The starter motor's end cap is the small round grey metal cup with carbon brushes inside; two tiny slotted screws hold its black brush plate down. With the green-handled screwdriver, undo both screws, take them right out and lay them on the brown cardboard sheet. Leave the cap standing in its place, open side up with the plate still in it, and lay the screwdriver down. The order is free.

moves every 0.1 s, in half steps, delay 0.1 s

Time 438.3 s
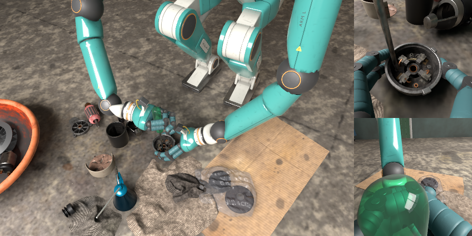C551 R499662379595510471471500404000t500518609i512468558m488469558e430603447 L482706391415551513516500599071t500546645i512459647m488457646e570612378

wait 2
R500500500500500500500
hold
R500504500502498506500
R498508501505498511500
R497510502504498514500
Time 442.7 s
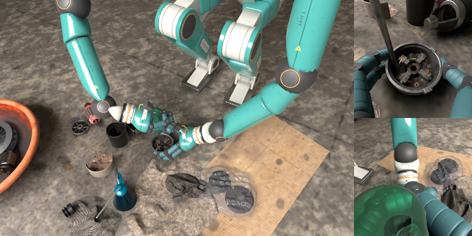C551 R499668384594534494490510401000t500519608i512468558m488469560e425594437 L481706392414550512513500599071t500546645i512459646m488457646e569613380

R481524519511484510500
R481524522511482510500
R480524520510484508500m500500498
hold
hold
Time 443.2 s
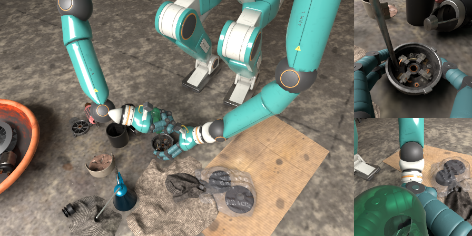C551 R498668385594534503499511401000t500519608i512468558m488469560e428594433 L481706392414550512514500599071t500546645i512459646m488457646e569613380

R481524515509494511500
hold
hold
R481524515508490509500
R481524519508484509500
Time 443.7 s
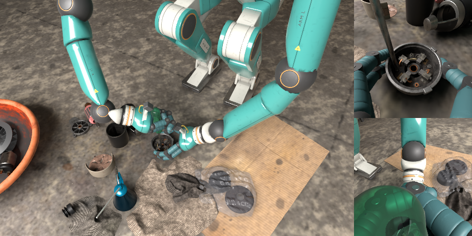C551 R499668386594534506502511401000t500519608i512468558m488469560e428594432 L481706392414550512514500599071t500546645i512459646m488457646e569613380

R482524521508482509500
R482524521508480509500
R481524519508480509500
R481524519505482508500m500500499
R483524518505482508500
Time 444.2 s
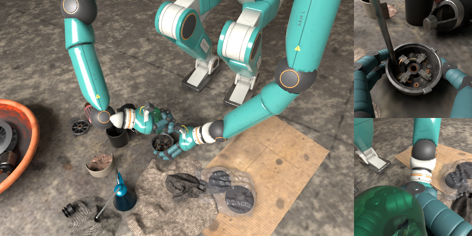C551 R499668389591535522520511403000t500519608i512468558m488469559e433593427 L481706392415550513515500599071t500546645i512459646m488457646e569613379

R482522516505484508500
R481522512506490506500
hold
R483522506504500507500
hold
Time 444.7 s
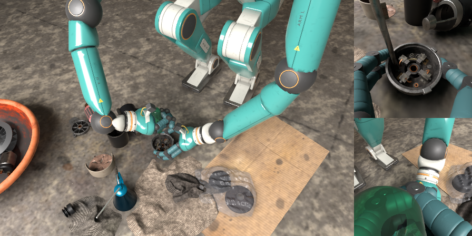C551 R498668390589535529527511404000t500519608i512468558m488469559e436593423 L481706392415550514516500599071t500546645i512459646m488458646e568612379

R483522506503504505500
R486518500504516502500
R488516496506528498500
R490512492507534496500
R491510489507536496500
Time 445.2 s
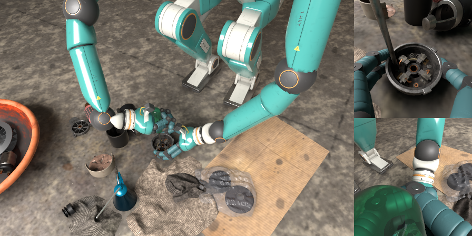C551 R499668387594532512509512401000t500519608i512468558m488469559e432594429 L481706392415550514516500599071t500546645i512459646m488458646e568612379

R493510488506536494500
R495508489505536492500 L507500493
R495506489502536492500
R495502489501536490500
R496500486501534490500
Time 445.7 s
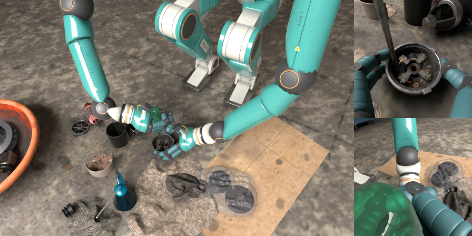C551 R498667382595526483479514403000t500519608i512468558m488469559e426597440 L481706392415550514516500599071t500546645i512459646m488457646e569612378

R498498485500534488500
R497496483498536489500
R497494483496536490500
R495492484496534490500
R494492483495534492500
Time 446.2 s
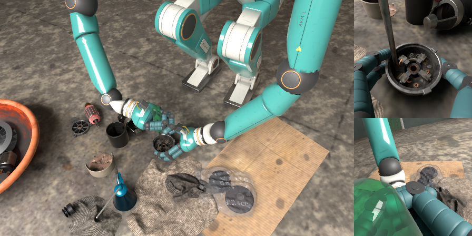C551 R497665377587518454451515414000t500519608i512468558m488469558e426602453 L482706391415550514516500599071t500546645i512459646m488457646e569612378

R492490484495534492500
R493490485495534492500
R493490485494534494500
R491492486494532494500
R488492489494532494500
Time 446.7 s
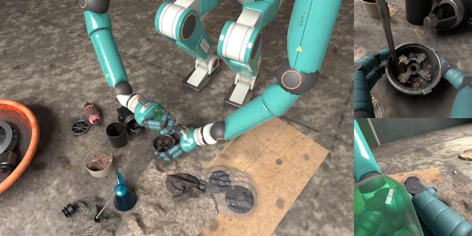C551 R494663372569509429428515432000t500519608i512468558m488469558e433608467 L482706391415551513516500599071t500546645i512459646m488457646e570612378

R491492489494534494500
R489492490494534494500
R487492491493530497500
R492496495497520499500
R497500499499508498500
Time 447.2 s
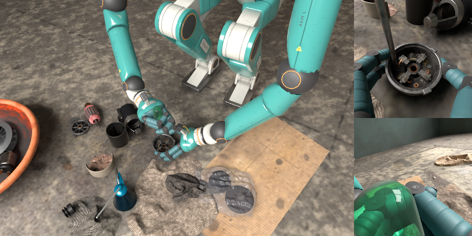C551 R491661370551504414414515450000t500519608i512468558m488469558e444613477 L482706391415551513516500599071t500546645i512459646m488457646e569612378

R500500500
Re507502503
hold
hold
hold
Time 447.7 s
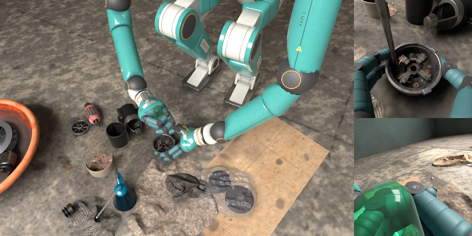C551 R491661370550503413414515451000t500519608i512468558m488469558e446614478 L482706391415551513516500599071t500546645i512459646m488457646e570612378

R500500500497500507500 Lt500473497i500521496m500520498
R500500500493500511500 Lt500491500i500507499m500507500
R500500500492498514500 Lt500501500i500499500m500499500
R500500500494498513500 Lt500502500i500498500m500498500
R499500498495500510500 L507494500t500503500i500497500m500497500
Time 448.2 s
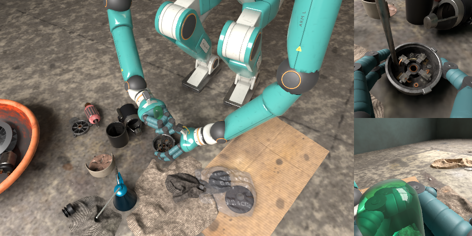C551 R491661370550504414414503450000t500519608i512468558m488469558e446614478 L482706391415551513516500599077t500549645i512456646m488455646e569612378

R500500500495500508500 L515490498t500503500i500497500m500496500
L527484495t500507500i500490500m500492500
R500500500498500501500 L533480493
L530484495t500502500i500494500
L519490497i500499500
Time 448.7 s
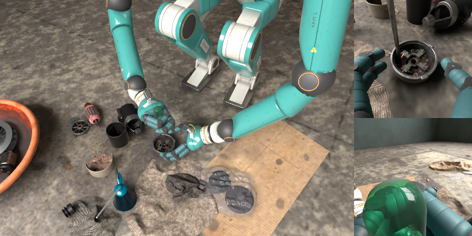C551 R491661369550503414413500450000t500519608i512468558m488469558e447614478 L488702390415551513516500599092t500555645i512447647m488447646e579611375

L509494499
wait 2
L500500500
L500498500t500495500i500504500m500505500
L504490500502496506500t500487500i500512500m500513500
L509482499501492513500i500512500m500513500
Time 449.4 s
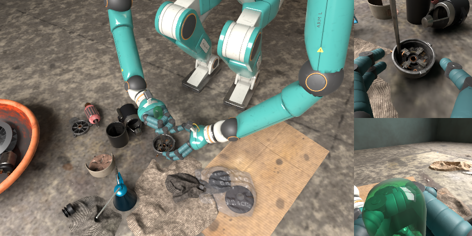C551 R491661369550503414414500450000t500519608i512468558m488469558e447614478 L490700390414549513515500599081t500549645i512451647m488452646e582610375

L514472500502488518500i500512500m500513500
L517466501502484522500t500496500i500512500m500512500
L517464501504482526500t500497500i500512500m500512500
L514462500504482526500t500493500i500512500m500510500
L513460499504484526500t500488500i500505500m500505500
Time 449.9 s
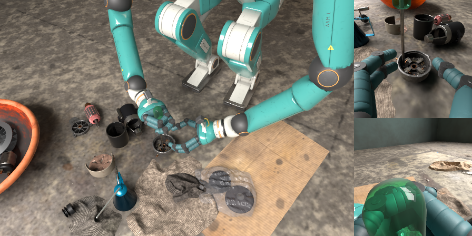C551 R491661369550503414414500450000t500519608i512468558m488469558e447614478 L494691390405530501500499600052t500539645i512469647m488471646e590611381

L512460500504484526500t500488500i500504500m500503500
L507460500503482527500t500493499i500507499m500506499
L503458501503482527500t500498500i500502500m500501500
L497456499504484526500t500493499i500505499m500504500
L493458500503484524500t500499500i500498500m500499500
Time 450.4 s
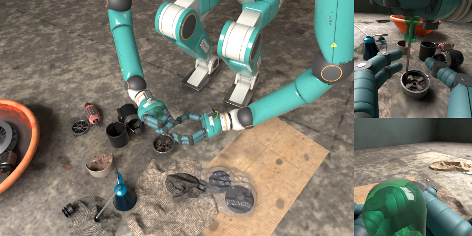C551 R491661369550503414414500450000t500519608i512468558m488469558e447614478 L495677389401505485484493599032t500525645i512476646m488476646e593613388

L493464500503486519500m500499500
L496474500502490515500
L496486500501494509500
hold
hold
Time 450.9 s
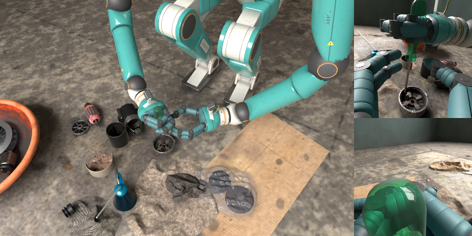C551 R491661369550503414413500450000t500519608i512468558m488469558e447614478 L494673389403496478478491597036t500527645i512474646m488475646e593614392

hold
L492500498
L483500496
L478498495
L475498494
L474500493
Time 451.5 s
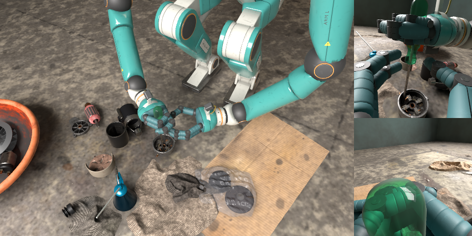C551 R491661369550503414413500450000t500519608i512468558m488469558e447614478 L490672388403496478478491597036t500527645i512474646m488475646e589615392

L472500494
L476498496
L483498496
L492500498
hold
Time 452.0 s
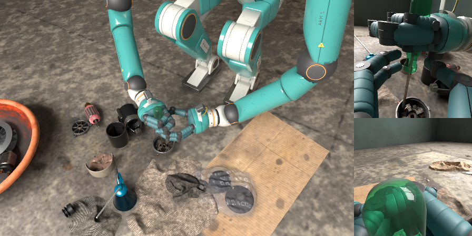C551 R491661369550503414413500450000t500519608i512468558m488469558e447614478 L484672387403496478478491597036t500527645i512474646m488475646e586615391

hold
hold
L500500500t500493500i500508500m500507500
Lt500489500i500511500m500511500
Lt500489500i500512500m500511500
Lt500498500i500501500m500500499
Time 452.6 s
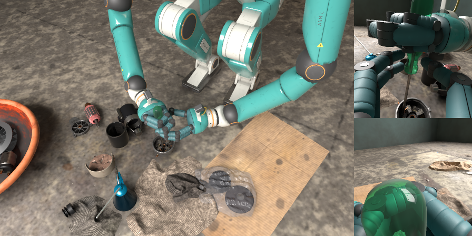C551 R491661369550503414413500450000t500519608i512468558m488469558e447614478 L484672387403496478478491597019t500518645i512482647m488482647e586615391

Lt500495497i500503498m500503498
Lt500484492i500512494m500512495
Lt500474485i500521490m500521491
Lt500476487
Lt500475487i500522491m500522491
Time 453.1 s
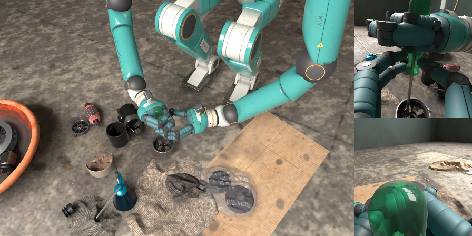C551 R491661369550503414413500450000t500519608i512468558m488469558e447614478 L484672387403496478478491597014t500515643i512484645m488483645e586615391

hold
hold
R500494500 L500494500
R500488500 L500486500
R500484500 L500484500
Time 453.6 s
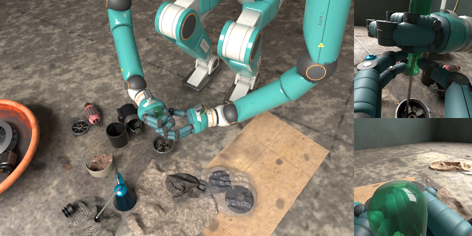C551 R491659369550503414413500450000t500519608i512468558m488469558e446614479 L484670387403496478478491597014t500515643i512484645m488483645e587615391

R500486500 L500484500
R500484500 L500484500
R500486500 L500486500
R500492500 L500492500
hold
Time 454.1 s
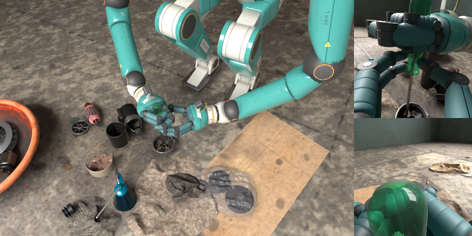C551 R491656370550503414413500450000t500519608i512468558m488469558e444613481 L484667387403496478478490597014t500515643i512484645m488483645e590614390

L500498500
hold
R500498500 Lt500476488m500523490
R501496502501504502500 L501496502501504502500
R499494503502508503500 L503494505500508504500
R500498504502512506500 L506496506500512504500
R502502506502514506500 L508500509502516506500
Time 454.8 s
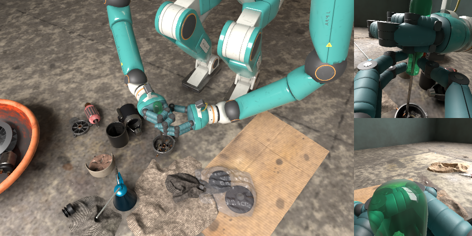C551 R491655370545505411411499455000t500519608i512468558m488469558e447614484 L485666388402494483484490598014t500515643i512485645m488484645e590614388

R503502508502516506500 L508500509503518508500
R501504509502518506500 L506502510502518506500
R501504509502518506500 L506502510502518506500
R501504509503518508500 L506500510503518508500
R501502509503518508500 L506500510503518508500
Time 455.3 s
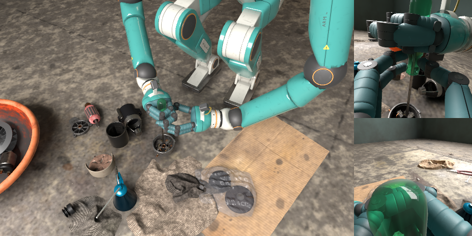C551 R490656372530509405405493470000t500519608i512468558m488469558e459615492 L487666391401487500501487599014t500515643i512485645m488484645e586612382

R501502509502516506500 L506502510502516506500
R501504509502516506500 L506502510502516506500e475496483
R501504509502518506500 L506502510503516505500
R499508506503512505500 L503508505502512503500
R499512503502506503500 L502512503499508503500
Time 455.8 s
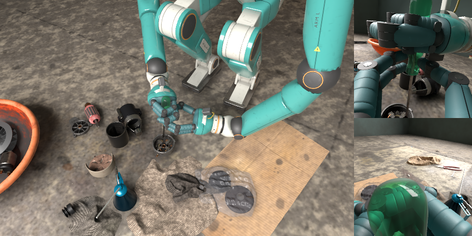C551 R490657374515513402402488483000t500519608i512468558m488469558e473615497 L488667394403482513516485598014t500515643i512485645m488484645e580612379

R501510502
L500502500500500500500
hold
L498500501
hold
R500504500 L500506500
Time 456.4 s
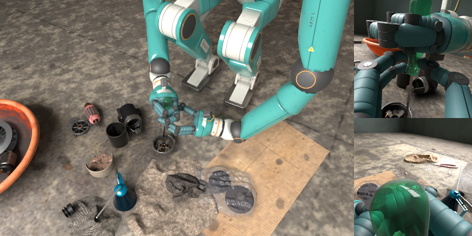C551 R490658375514513402402488484000t500519608i512468558m488469558e475615497 L488668394403482515517485597014t500515643i512485645m488484645e578612380

R500510500 L500510500
R500512500 L500510500
R500510500 L501510502
R501508502 L501508502
R503506501 L500506500
